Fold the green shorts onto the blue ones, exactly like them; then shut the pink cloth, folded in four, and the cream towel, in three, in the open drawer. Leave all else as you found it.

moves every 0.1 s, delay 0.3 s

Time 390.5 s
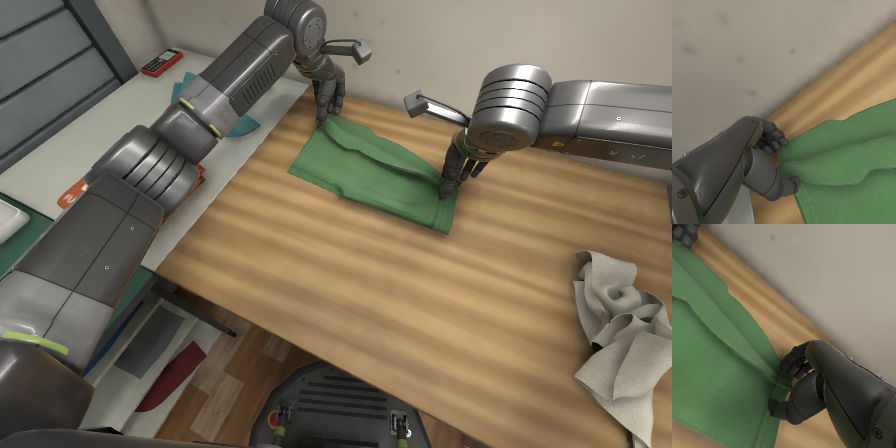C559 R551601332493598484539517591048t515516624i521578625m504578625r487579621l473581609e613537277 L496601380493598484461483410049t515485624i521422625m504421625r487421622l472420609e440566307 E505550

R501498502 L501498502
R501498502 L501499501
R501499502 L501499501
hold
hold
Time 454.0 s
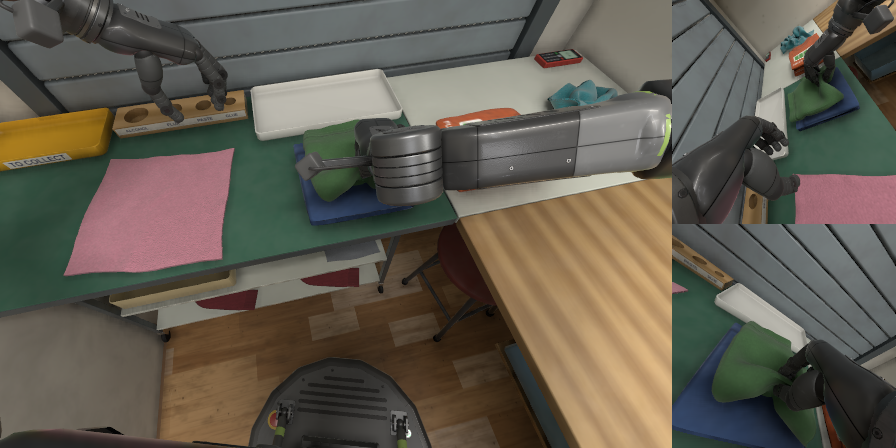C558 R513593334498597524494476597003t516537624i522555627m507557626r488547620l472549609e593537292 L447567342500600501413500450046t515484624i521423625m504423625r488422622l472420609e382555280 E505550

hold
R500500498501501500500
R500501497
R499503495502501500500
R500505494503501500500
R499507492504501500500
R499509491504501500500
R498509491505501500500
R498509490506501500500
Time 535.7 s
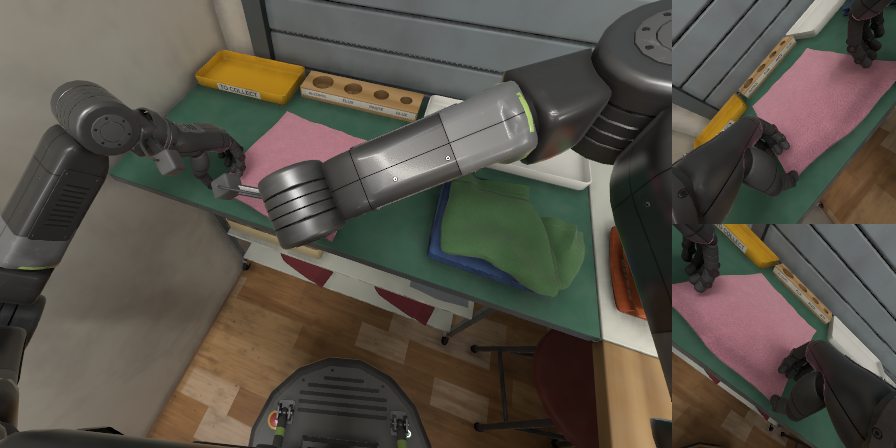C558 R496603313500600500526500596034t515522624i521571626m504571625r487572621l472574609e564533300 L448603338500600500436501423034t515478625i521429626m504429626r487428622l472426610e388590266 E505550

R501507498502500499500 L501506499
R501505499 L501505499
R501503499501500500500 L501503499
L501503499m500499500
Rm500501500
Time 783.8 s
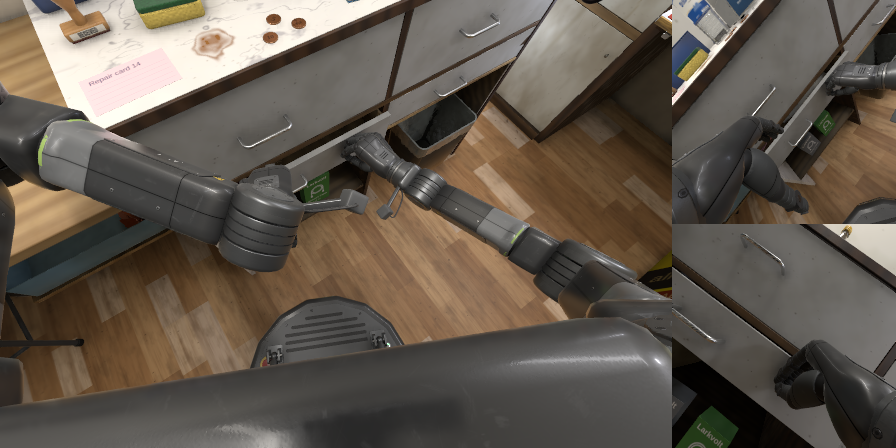C568 R511651355448571548448430548000t515541624i521551625m504548624r488549621l472553609e597604268 L482611299500600500522500402096t515512623i521394624m504394626r487393622l472396602e412554294 E492560

R496498506e496497508
R496498506e496499506
R496498506e495499506
R495498506e495499506
R495498506e495499506
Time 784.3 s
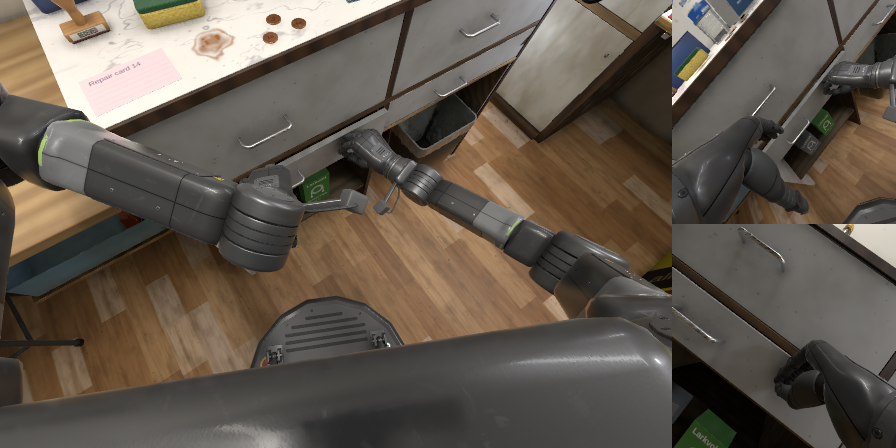C568 R509651358448571548448430548000t515541624i521551625m504548624r488549621l472553609e595603271 L482611299500600500522500402096t515512623i521394624m504394626r487393622l472396602e412553294 E492560

R495498505e496499506
R496499504e496500505
R497499504e496499505
R497499504e496499505
R496498505e495499505
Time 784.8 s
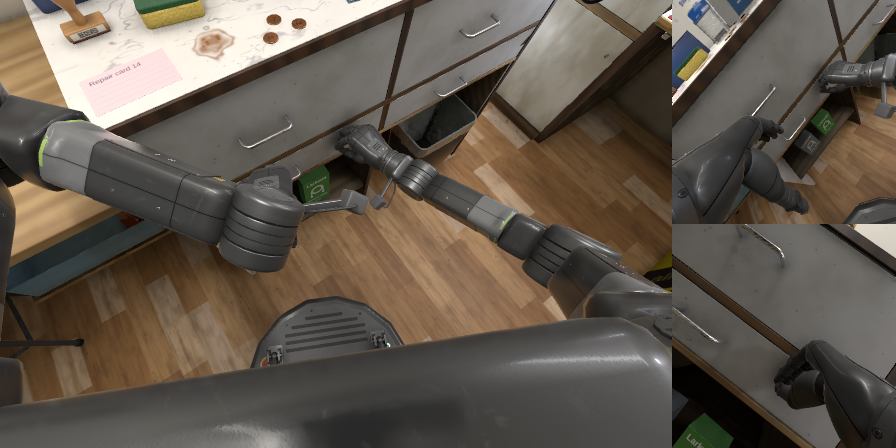C568 R507651361448571548448430548000t515541624i521551625m504549625r488551622l472553609e593603274 L482611299500600500522500402096t515512623i521394624m504394626r487393622l472396602e412554294 E492560

R496498506e495499506
R495499508e494499507
R500499500
hold
Rt500504499
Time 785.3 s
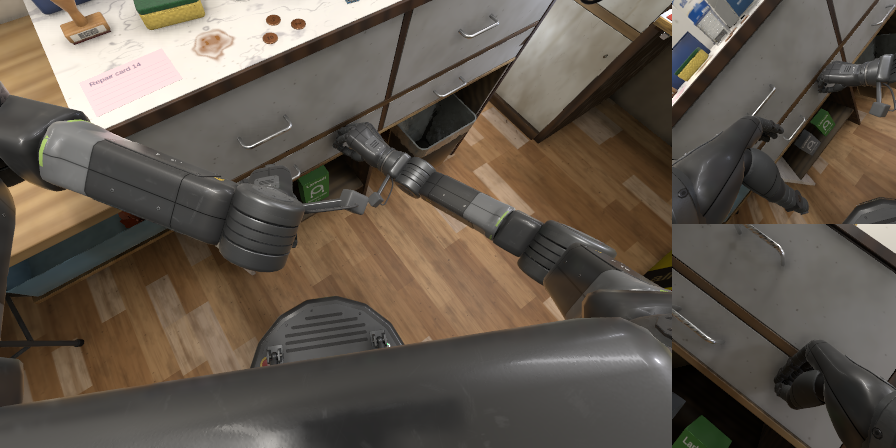C568 R506650363448571548448429548000t515540624i521551625m505545623r489546619l472553609e591603276 L482611299500600500522500402096t515512623i521394624m504394626r487393622l472396602e412554295 E492560

hold
hold
hold
hold
hold
hold
Rt500503499
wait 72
Ri500498499
hold
hold
hold
hold
hold
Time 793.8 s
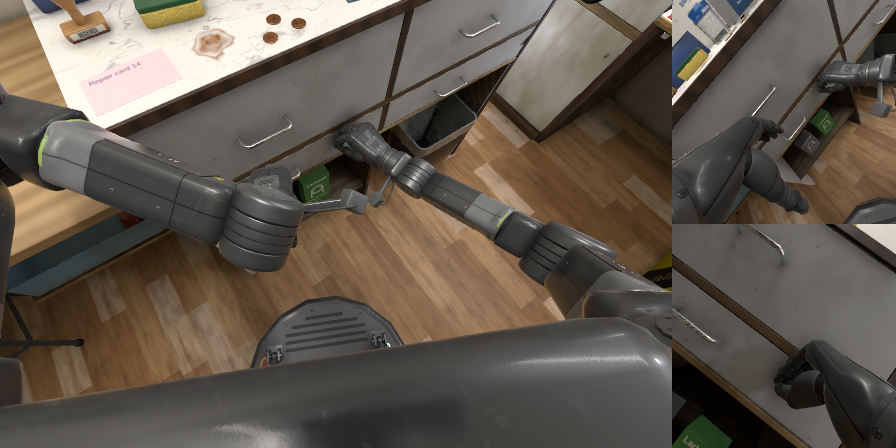C568 R507650362448571548448429548000t515541624i521551625m504548624r488548620l472553609e592603275 L482611299500600500522500402096t515512623i521394624m504394626r487393622l472396602e412554294 E492560

hold
hold
hold
hold
hold
hold
hold
Ri499497499
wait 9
R499499500
R500499499t500497501i500504501m499508502r499509503l499505502
R502499497t499475503i501526504m499527505r497528506l496521503
R504497493499500500500t500456502i502544502m499547504r498544504l498540498
R506494490t501453498i500545498m500548502r498545501l501537494
R506489488500500500500t501469496i500539493m501542497r500539497l502530491
R506489488i498532491m501533495r501532495l502519492
R508491486499499499500i498525490m500531492r503526494l502510495
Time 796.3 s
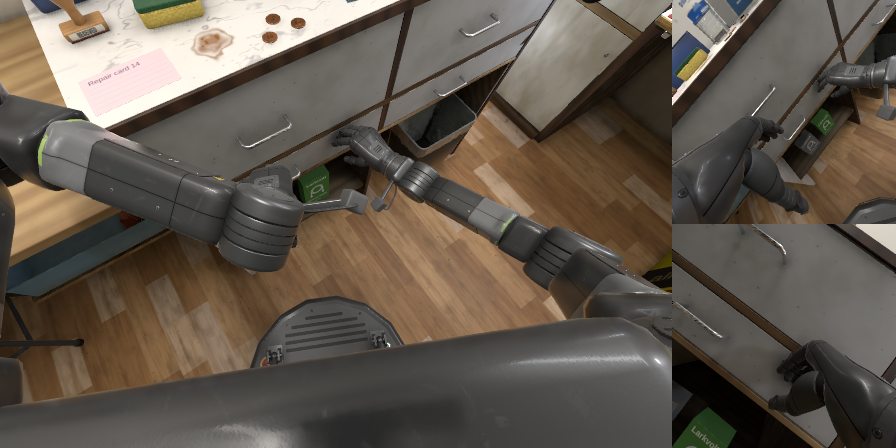C568 R510652357449572547448431550075t515496625i522589628m504584628r487582625l471592608e594604271 L482611299500600500522500402096t515512623i521394624m504394626r487393622l472396602e411554294 E492560

R510492485499499498500i498516493m500524493r502527491l501504498
R512492484498499497500i500501499m499516494r501520492
R513493484497500497500i501493503m499505498r499504499
R514493484496500496500i501491504m499489504r499490505
R514493484496501496500i501495502m500485506r499487506
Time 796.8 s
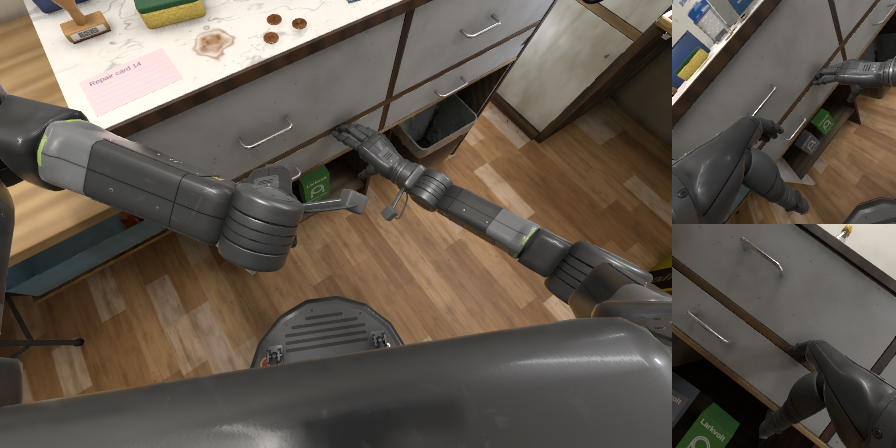C568 R515649351450574546446432550096t515488623i520616620m505621620r489620616l473605602e602602265 L482611299500600500522500402096t515512623i521394624m504394626r487393622l472396602e412553294 E492560

R513492485496500496500r499491503
R512491485496500496500m500494502
R513489486497500496500r500498500l499499500
R513489486497501496500
R513488487497501496500
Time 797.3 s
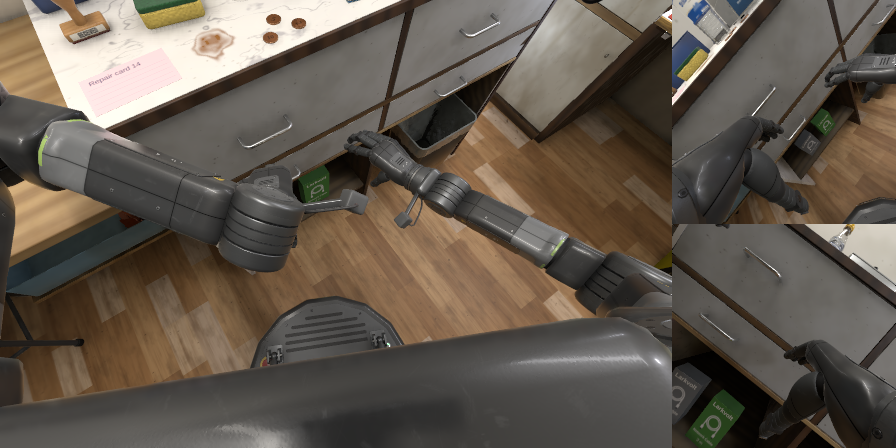C568 R522646344455579541443439555096t515488623i521603625m504607625r488608621l473605602e610597260 L482611299500600500522500402096t515512623i521394624m504394626r487393622l472396602e412554294 E492560

R512488487496501496500l500499501
R512487487496500496500
R512487488496500496500
R512485489497500496500l500501500
R512485490497501497500
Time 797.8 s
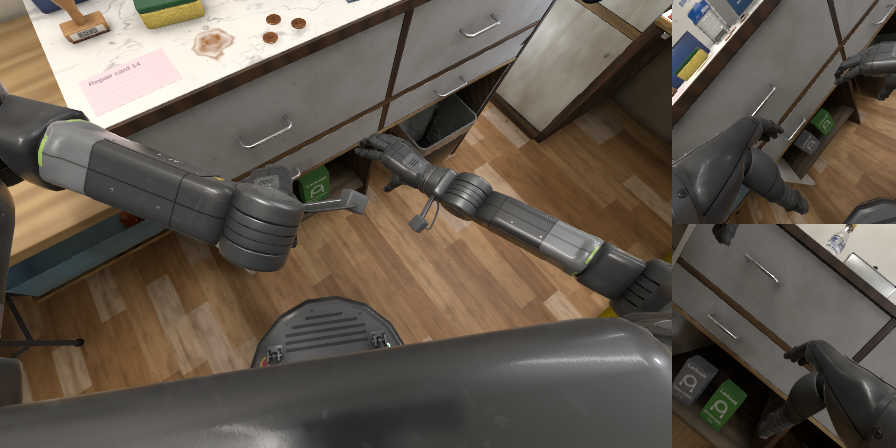C568 R528640337462585536439447559096t515488623i521603625m504607625r488607621l472603603e617592256 L482611299500600500522500402096t515512623i521394624m504394626r487393622l472396602e412554294 E492560

R512484490496501497500
R512485491496501496500
R510485493497500496500
R508488494498500497500
R505490496498500498500
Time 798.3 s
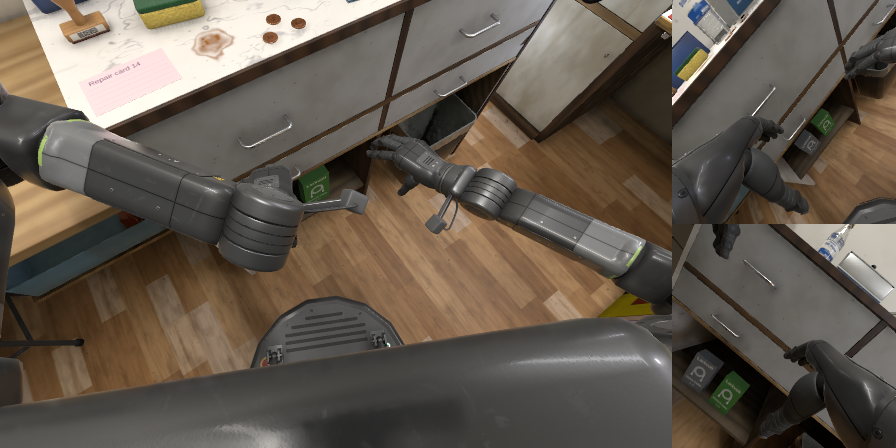C568 R535634333467589532437454563096t515488623i521603625m504607625r488607621l472603603e623584254 L482611299500600500522500402096t515512623i521394624m504394626r487393622l472396602e412554294 E492560

R504493497
hold
hold
hold
hold
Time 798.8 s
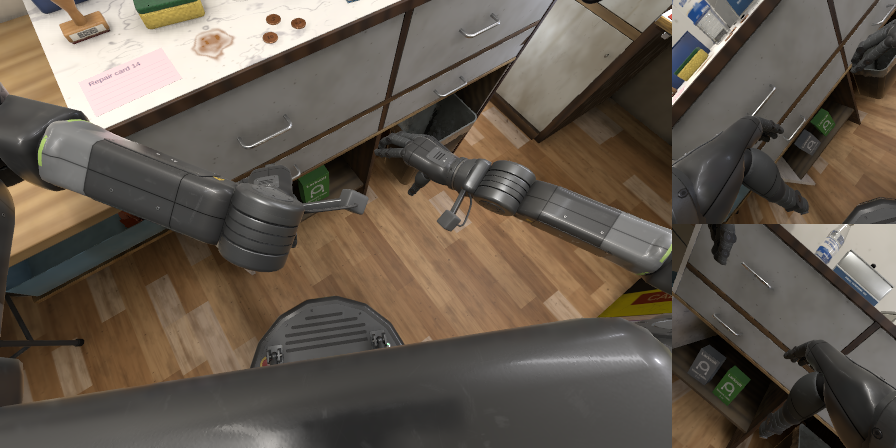C568 R537631331470590530436457564096t515488623i521603625m504607625r488607621l472603603e626578254 L482611299500600500522500402096t515512623i521394624m504394626r487393622l472396602e412554294 E492560

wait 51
E508497
E527489
E557478
E589466
E619454
E643445
E657439
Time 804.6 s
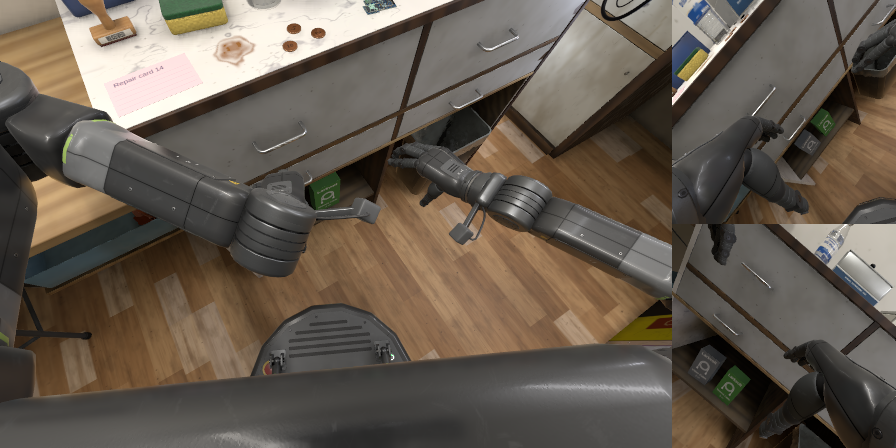C565 R550632325473590533445457572096t515488623i521603625m504607625r488607621l472603603e629579237 L491612300500600500510500400096t515512623i521394624m504394626r487393622l472396602e421554304 E499557

E663437
E658439
E644445
E622454
E591465
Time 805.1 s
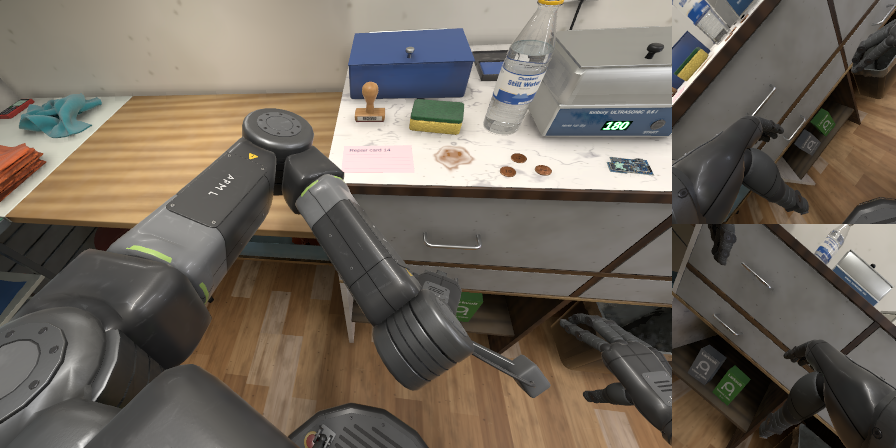C546 R602639260503590543509457590096t515488623i521603625m504607625r488607621l472603603e600587142 L541620282500600500439500421096t515512623i521394624m504394626r487393622l472396602e493562333 E543540

E556478
hold
hold
hold
hold
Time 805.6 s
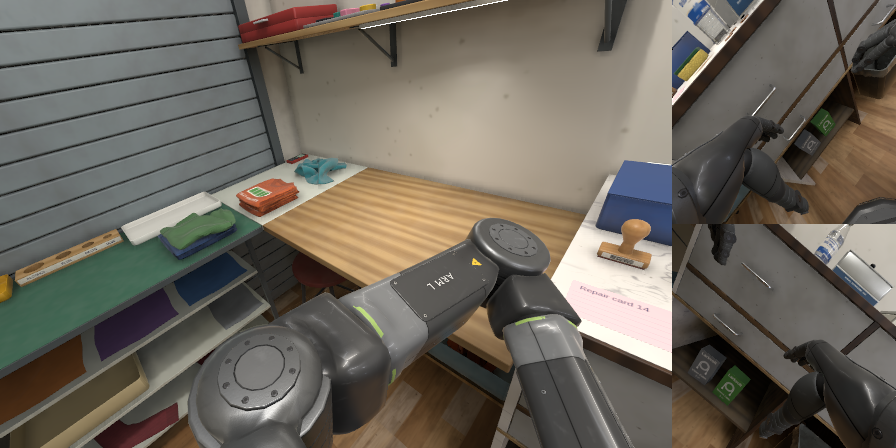C530 R605647201525590535554457573096t515488623i521603625m504607625r488607621l472603603e543594101 L565627250500600500407500463096t515512623i521394624m504394626r487393622l472396602e549569319 E574528

hold
hold
hold
hold
hold
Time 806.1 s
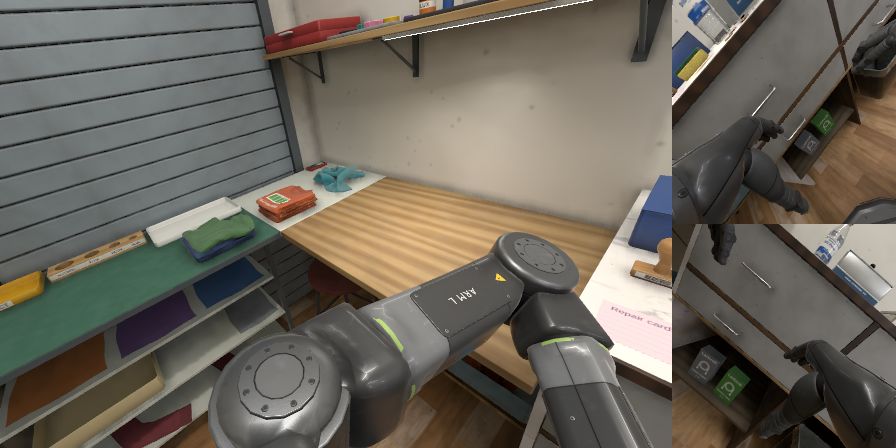C529 R604647198525590534555457572096t515488623i521603625m504607625r488607621l472603603e540594100 L565627249500600500406500465096t515512623i521394624m504394626r487393622l472396602e551570318 E575528

hold
hold
hold
hold
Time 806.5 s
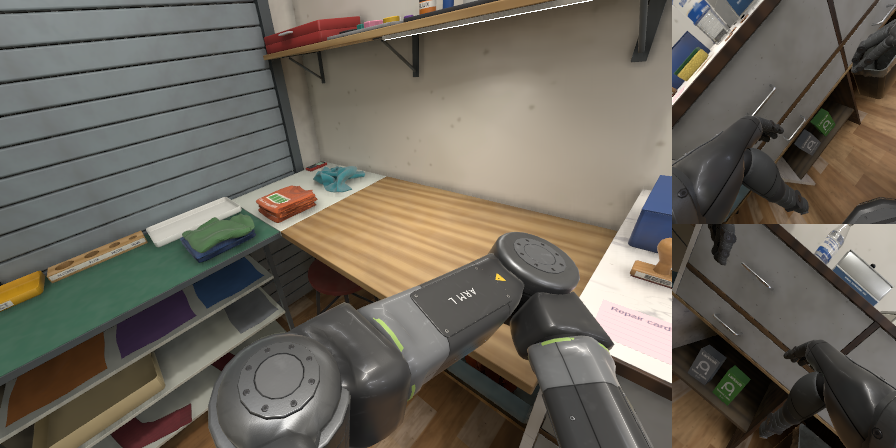C529 R604647198525590534555457572096t515488623i521603625m504607625r488607621l472603603e540594100 L565627249500600500406500465096t515512623i521394624m504394626r487393622l472396602e551570318 E575528

hold
hold
hold
hold
hold
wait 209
done
